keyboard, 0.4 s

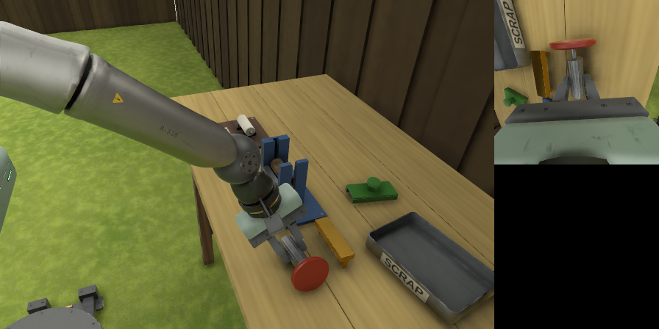R 80 519 431, 44 89 -5, -84 39 -38, 28. Base. Camera 544, 0 60 80, 100 1 0

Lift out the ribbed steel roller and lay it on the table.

> f1 z15
